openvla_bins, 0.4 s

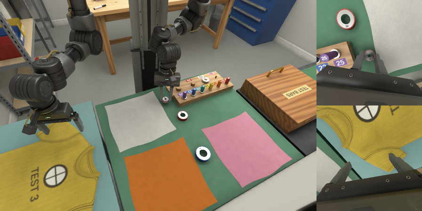R -343 87 606, -2 65 76, -99 8 -10, 110. L 35 -37 782, -4 82 57, -100 -6 2, 31. Base. Camera 1406, 2 -65 -76

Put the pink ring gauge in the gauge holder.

128 128 128 128 128 128 255 144 94 135 128 128 128 59 128 128 128
